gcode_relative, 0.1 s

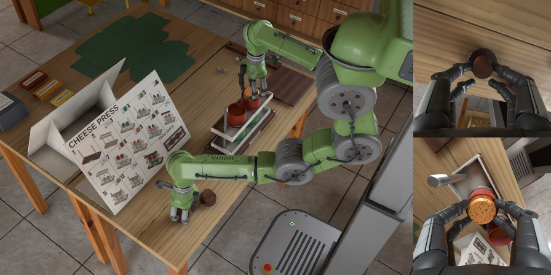R 428 -123 185, 0 0 -100, -84 55 0, 44, tips 19 -30 147, 18 30 146, -18 29 146, -18 -30 146. L 404 346 33, 0 0 -100, 20 -98 0, 31, tips 18 24 147, 18 -23 147, -18 -21 146, -18 21 146. Base. Camera -14 878 1203, 35 -55 -76, -84 -54 0

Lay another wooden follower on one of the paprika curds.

T1 G91 G1 X0.0 Y0.0 Z0.0 A0.0 B0.0 C0.0 S56.5
T1 M100 (thumb) 0.0 -1.7 0.0
T1 M100 (index) 0.0 1.7 0.0
T1 M100 (middle) 0.0 2.6 0.0
T1 M100 (ring) 0.0 -2.6 0.0
T2 G91 G1 X0.0 Y-0.2 Z-0.5 A0.0 B0.0 C0.0 S14.7
T2 M100 (thumb) 0.0 -1.3 -1.0
T2 M100 (index) 0.0 2.1 -0.9
T2 M100 (middle) 0.0 2.5 -1.0
T2 M100 (ring) 0.0 -2.1 -1.1
